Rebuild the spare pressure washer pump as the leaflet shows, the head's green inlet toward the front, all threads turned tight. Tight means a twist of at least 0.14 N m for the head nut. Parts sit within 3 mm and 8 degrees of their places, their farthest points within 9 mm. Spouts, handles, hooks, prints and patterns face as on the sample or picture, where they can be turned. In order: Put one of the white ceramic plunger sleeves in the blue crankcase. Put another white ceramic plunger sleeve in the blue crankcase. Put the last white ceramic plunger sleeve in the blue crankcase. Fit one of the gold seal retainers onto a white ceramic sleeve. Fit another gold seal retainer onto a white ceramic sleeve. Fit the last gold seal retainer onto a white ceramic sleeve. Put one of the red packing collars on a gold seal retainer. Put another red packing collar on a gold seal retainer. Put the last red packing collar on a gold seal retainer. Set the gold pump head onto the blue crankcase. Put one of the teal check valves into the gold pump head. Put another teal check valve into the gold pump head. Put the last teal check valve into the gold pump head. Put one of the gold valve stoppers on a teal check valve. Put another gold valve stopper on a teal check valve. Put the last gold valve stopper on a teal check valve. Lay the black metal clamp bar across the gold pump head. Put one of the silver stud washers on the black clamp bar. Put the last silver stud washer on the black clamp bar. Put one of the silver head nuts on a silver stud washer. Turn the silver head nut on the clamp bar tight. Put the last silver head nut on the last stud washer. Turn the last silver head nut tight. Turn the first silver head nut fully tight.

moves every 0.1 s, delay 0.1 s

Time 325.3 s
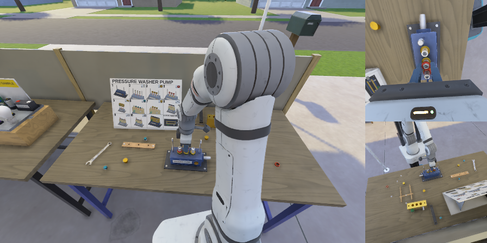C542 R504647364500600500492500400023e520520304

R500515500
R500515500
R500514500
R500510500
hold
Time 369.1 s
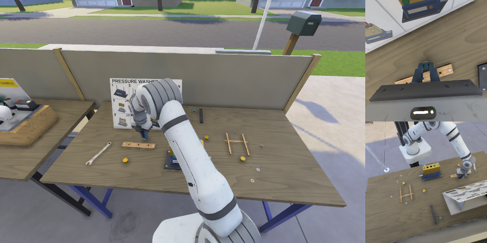C542 R443662401500600500592500461016e486552337

R533457481500521500500
R536458478500524500500
R539461477500526500500
R541463476499528500500
R542465475499529500500
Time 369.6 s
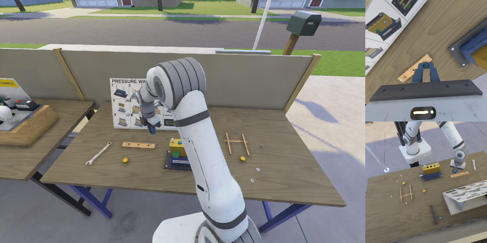C542 R459644391500600501572501431016e497537326

R543466475499529499500
R544469474500529499500
R545471473500530499500
R547474472500531500500
R547476472499532500500
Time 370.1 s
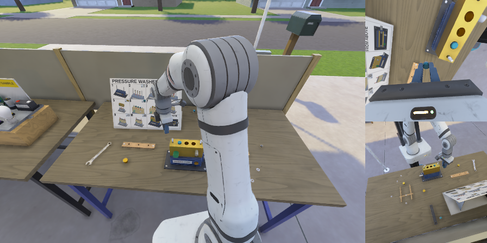C542 R481628378500600501529501404016e512523308

R548483472499532500500
R546492473500531499500
R537506479500524499500
R525518486500517499500
R513523493499509499500
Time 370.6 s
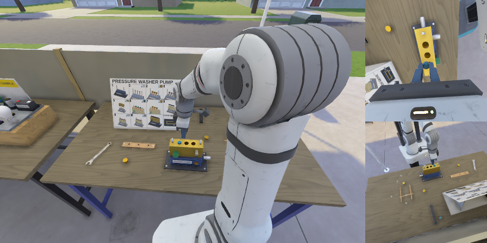C542 R503626365500600500478500402016e524516291

R505520497
R500511499
hold
hold
hold
hold
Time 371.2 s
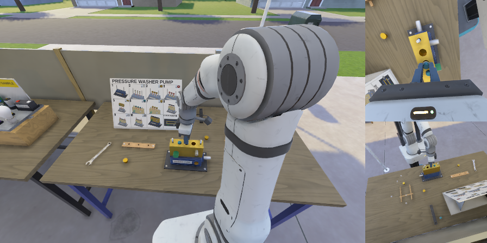C542 R504631364500600500475500403016e524517293

R500500500500501500500
hold
R500503500500501500500
R500505500
R500508500
R500508500
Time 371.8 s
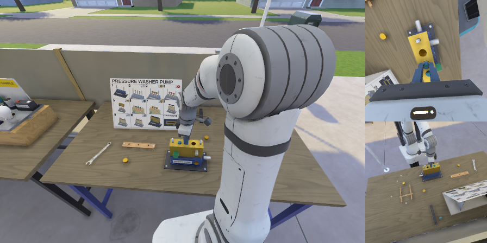C542 R504633364500600500474500403016e523517295

R500508500
R500507500
R501507499
R501507499
hold
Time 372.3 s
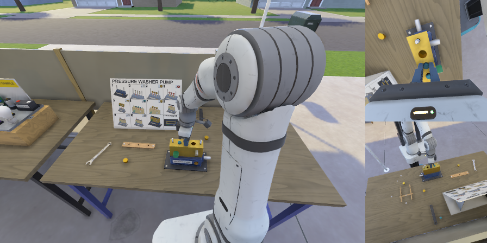C542 R504635365500600500474500403016e523517296

R501508499
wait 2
R501503499
R501499499
R501498499
hold
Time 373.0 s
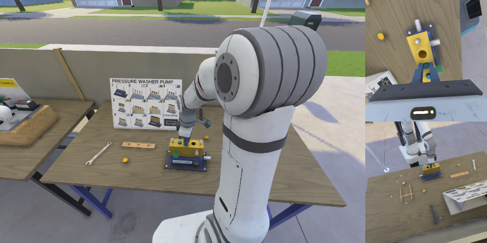C542 R504635364500600500474500403016e523517296

hold
hold
R500493500
R499487500500499500500
R500484500500495500500
R500486500500490500500
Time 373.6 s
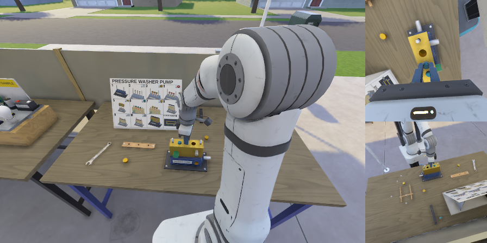C542 R504631364500600500477500403016e524517293

R500485501500486500500
R500482501500483500500
R500481500500482500500
R500481500500482500500
R500484500500484500500
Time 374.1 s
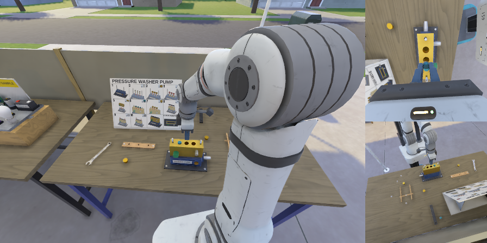C542 R504622364500600500504500400016e525516288

R500488500500487500500
R500497500500489500500
R500506500500489500500
R500514500500487500500
R500518500500485500500
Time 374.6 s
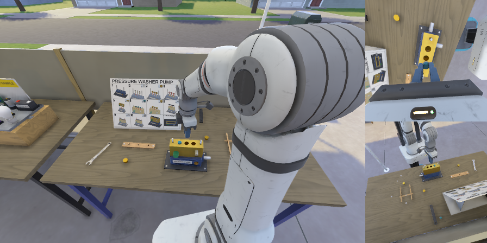C542 R504622364500600500526500403016e525516288

R500520500500484500500
R500519500500484500500
R500516500500487500500
R500511500500490500500
R500506500
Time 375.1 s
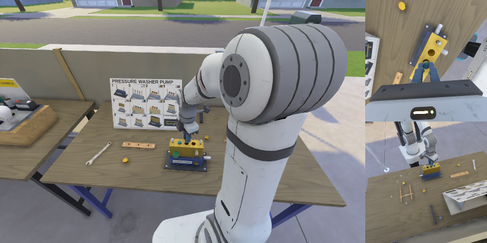C542 R504630364500600500548500412016e524517293

hold
hold
hold
R500501500
R500503500
R500505500
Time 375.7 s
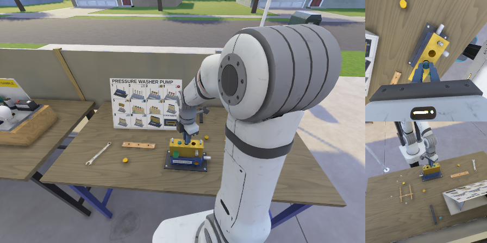C542 R504631364500600500550500413016e524517293

R500506500
R500507499
R500508499
R500509500
R500510500
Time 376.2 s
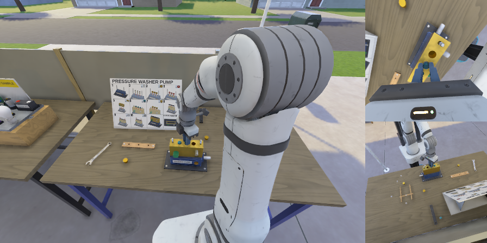C542 R504634365500600501550500413016e523517295

R500510500
R500509500
R500508500
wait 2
R500503500
R500499500
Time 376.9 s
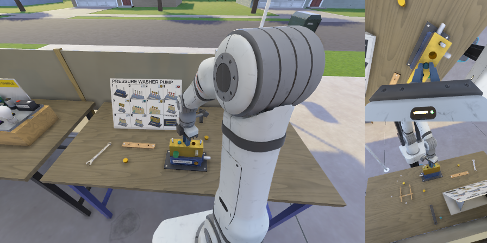C542 R504635365500600500550500413016e523518296

R500498500
hold
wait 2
R500499500500500500510
hold
hold
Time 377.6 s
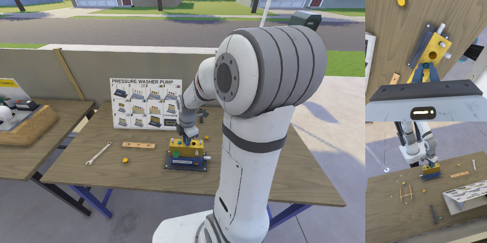C542 R504635364500600500549500413018e523517296

hold
hold
hold
R501493502500499500500
R502485506500498500500
R504484521501494499500
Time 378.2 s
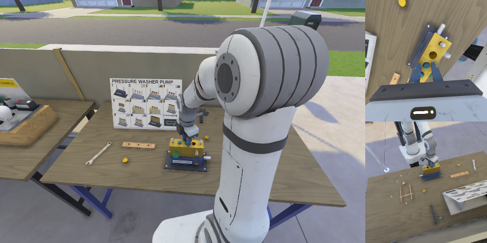C542 R504632365500600500551500414026e523517295

R506489537501491499508
R508498551501487498500
R510503557502485497500
R510507559502485497500
R510510560503485498500
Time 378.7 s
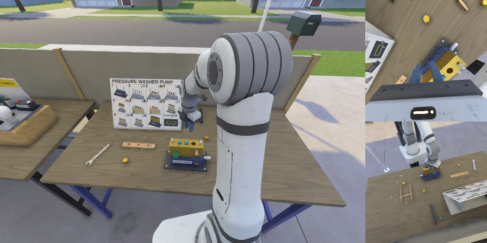C542 R508630389503600503568500426028e522523311

R510513560503485498500
R510514559503485498500
R509515559503485498500
R509516559504485498500
R509517559504485498500
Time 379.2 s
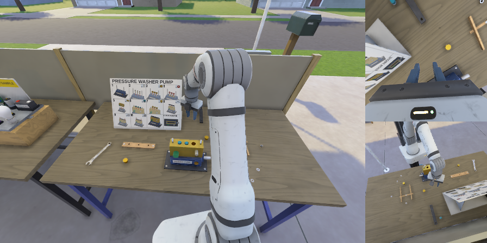C542 R513637418505600508584500446034e521536333

R509518558504485498500
R509519558503485499500
R509520557504485499500
R508522557504485499500
R508524556504485499500
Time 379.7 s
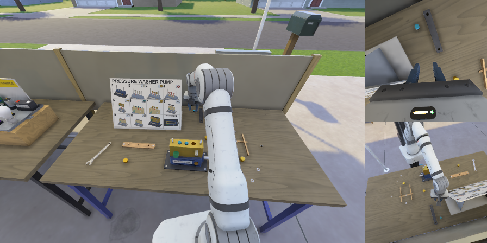C542 R518647447505599514595500469034e523556353

R508526555504486499500
R508528553504487499500
R506530546503489500500
R505531536503491500500
R502527521502494500500
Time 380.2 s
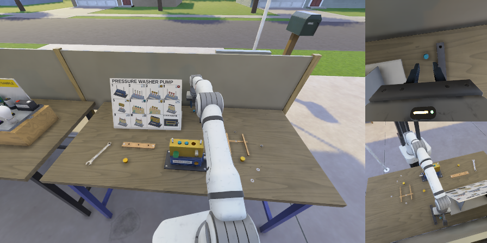C542 R522661471502598519599500490034e525587368

R500520508
R500511502
hold
R500500500
hold
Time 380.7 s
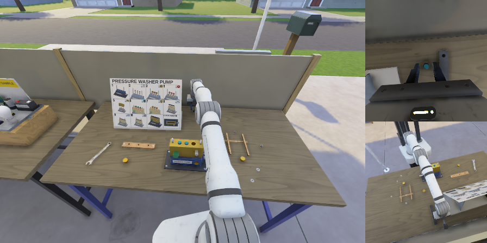C542 R522666473502598520600500492034e525593370

hold
R500505500
R500510499500500500477
R500510499
hold
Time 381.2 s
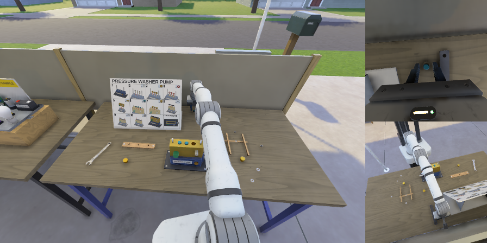C542 R522669473502598520600500492033e525594370

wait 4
R500500500500500500494
hold
hold
R500491497500501500500
R500480493500504500500
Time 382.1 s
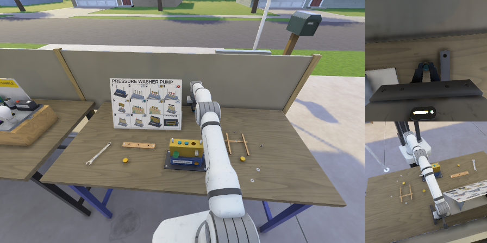C542 R522669473502598520600500492016e525593370

R499468480500510500500
R498465466500517500500
R497465454500523500500
R496468449500526500500
R497472446499527500500
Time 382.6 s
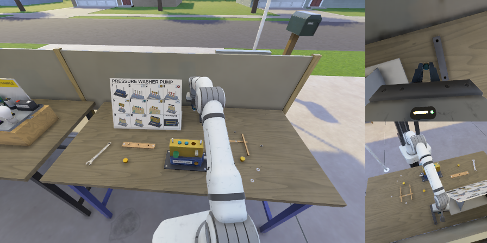C542 R521656461506598520596500471015e524570361

R497474445499528500500
R497475444499528500500
R496476444499529500500
R496477443499529500500
R496478443499529500500
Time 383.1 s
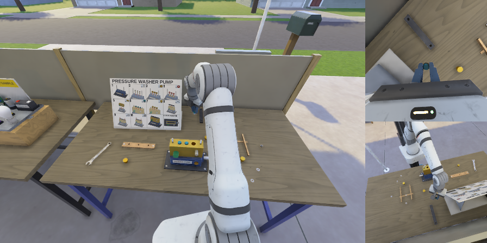C542 R519641431515598515568501427015e521540339

R496480442499529500500
R495481442499530500500
R495482441499530500500
R495482441499530500500
R496483441499530500500
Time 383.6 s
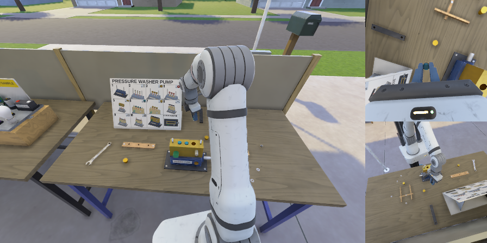C542 R517632402520598506525501403015e520526318

R495485441499531500500
R494488440499531500500
R494492441499530500500
R495499447499527500500
R496506457499522500500
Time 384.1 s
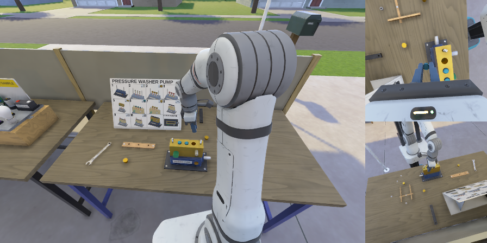C542 R514626375520598497478501402015e522519302

R497512474499514500500
R499514489
R500510498
R500505500
hold
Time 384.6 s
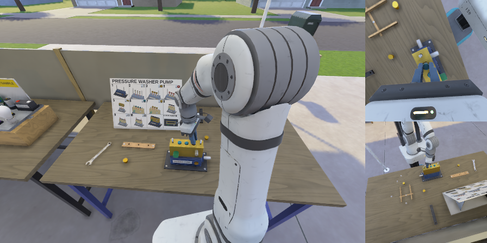C542 R513631363519598492458500409015e522518297

hold
hold
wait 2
R500500501
R501502501
R501505500
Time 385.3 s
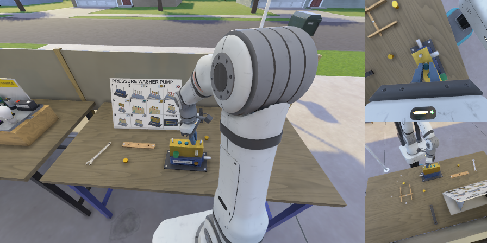C542 R513631363519598492458500409015e522518298

R500507500
R499507500
R500509500
R501509499
R501510499
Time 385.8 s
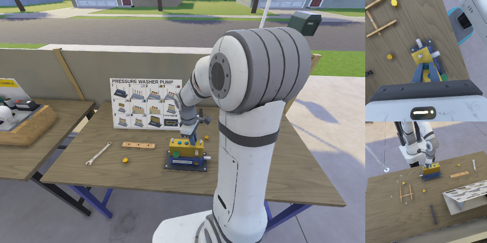C542 R513634364519598492458500409015e522519300

R500509499
R500508500
hold
hold
R500503500
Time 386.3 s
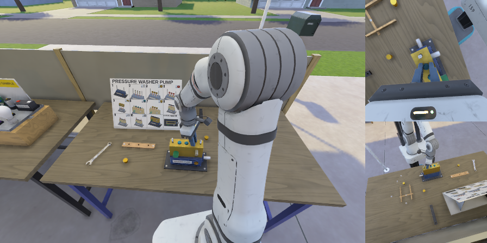C542 R513635364519598492458500409015e521519301

R500499500
R500498500
hold
hold
R501499500
R501500500500500500510
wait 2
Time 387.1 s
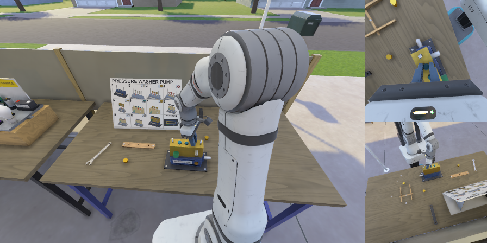C542 R513635364519598492458500409016e522519300

hold
hold
hold
R500489500
R501479502
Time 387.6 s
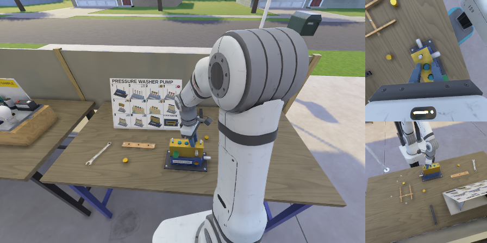C542 R513634363519598491458500409026e522518299

R506473510501499502500
R512479520501499503516
R519494533502498504500
R523511541502498505500
R526525544502497506500
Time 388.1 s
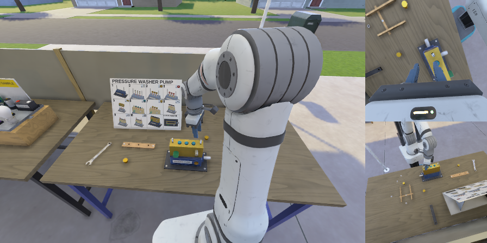C542 R520627375514599494461500408042e525519302

R526533544502497506500
R524538541503497506500
R522542539503498505500
R521545536503498505500
R519547533502498504500
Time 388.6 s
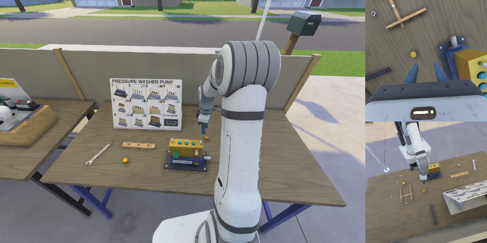C542 R532646395504600498465499407042e530529325

R515547526502498504500
R511544518
R506534509
R502523504
R500511501501500500500
